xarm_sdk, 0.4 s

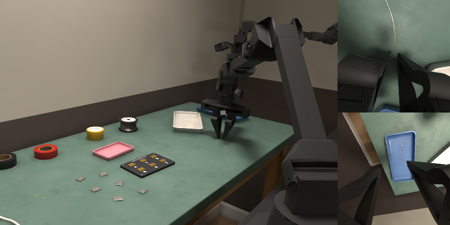R 524 -185 146, 0 1 -100, 3 100 1, 50. L 434 78 12, 1 -1 -100, 99 15 1, 13. Camera -19 954 358, 58 -76 -28, -78 -62 5
right.set_servo_cartesian([524.0, -184.5, 146.0, 179.6, 0.1, 178.4])
right.set_gripper_position(639)
left.set_servo_cartesian([433.6, 78.1, 12.3, 179.4, 0.9, 98.8])
left.set_gripper_position(169)

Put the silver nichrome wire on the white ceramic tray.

right.set_servo_cartesian([524.1, -184.5, 145.8, 179.6, 0.1, 178.4])
left.set_servo_cartesian([431.9, 78.4, 12.9, 179.8, 0.6, 98.6])
left.set_gripper_position(0)
